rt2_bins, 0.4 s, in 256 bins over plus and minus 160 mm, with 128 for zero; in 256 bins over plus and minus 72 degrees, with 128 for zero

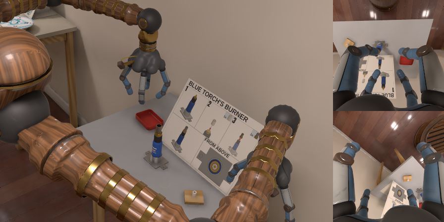R 635 -508 265, 0 0 -100, 0 100 0, 195, tips 0 -110 179, 109 0 179, 0 109 179, -109 0 179. L 649 75 306, -1 0 -100, -72 70 1, 84, tips 0 52 179, 52 0 179, 0 -52 179, -52 0 179. Base. Camera -116 -928 1107, 54 62 -57, 78 -61 8

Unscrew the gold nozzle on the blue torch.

0 128 128 128 128 128 128 0 128 128 128 128 128 128 128 128 128 128 128 128 140 91 110 129 128 101 145 128 128 128 128 128 128 128 128 128 128 128 128 128 128 128
